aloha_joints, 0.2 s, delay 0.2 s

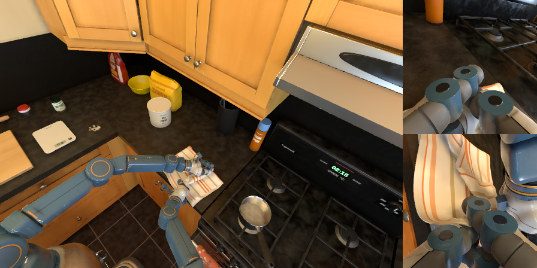R joints 33 86 55 102 10 -42 -62, 621 35 968, 79 42 -44, 58 -29 76, 0, tips 0 5 110, 24 1 115, -21 -7 110. L joints 17 88 44 48 -157 -9 -174, 785 0 985, 73 -59 -35, -52 -81 28, 0, tips 0 -2 112, 22 5 112, -23 -2 116. Torso joints 273. Camera 296 -293 1870, 53 41 -74, 67 -74 8
[0.295, 1.538, 0.777, 0.834, -2.743, -0.160, -3.030, 0.00, 0.000, -0.002, 0.112, 0.022, 0.005, 0.112, -0.023, -0.002, 0.116, 0.578, 1.492, 0.956, 1.787, 0.180, -0.731, -1.086, 0.00, 0.000, 0.005, 0.110, 0.024, 0.001, 0.115, -0.021, -0.007, 0.110, 0.273]

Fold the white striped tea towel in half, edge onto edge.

[0.294, 1.537, 0.776, 0.834, -2.743, -0.160, -3.030, 0.25, 0.000, 0.027, 0.116, 0.015, -0.024, 0.117, -0.015, -0.027, 0.117, 0.579, 1.492, 0.957, 1.787, 0.180, -0.731, -1.086, 0.00, 0.000, 0.011, 0.104, 0.016, -0.010, 0.109, -0.015, -0.009, 0.110, 0.273]
